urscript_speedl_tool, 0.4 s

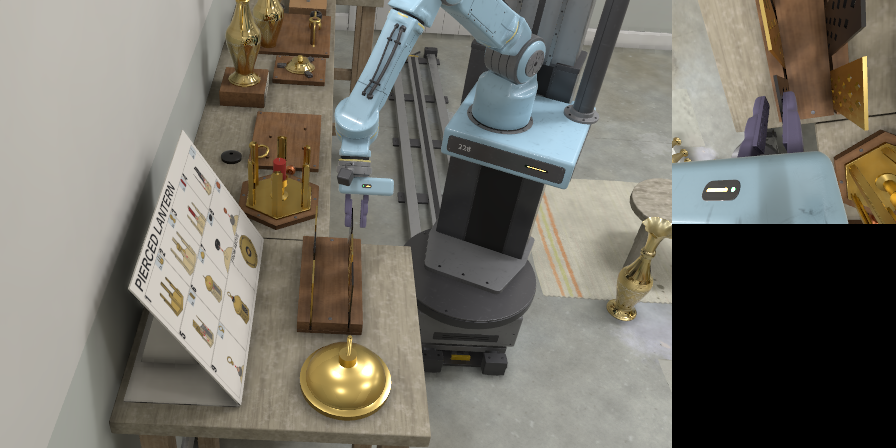R 82 876 1081, -1 81 -59, -100 0 1, 17. Base. Camera 986, 4 63 77, 100 -6 0

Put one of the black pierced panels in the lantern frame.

speedl(in_tool([0.000, 0.000, 0.001, 0.00, 0.00, 0.00]), a=5)
rq_move(254)
set_base([0.000, 0.000, 0.000])
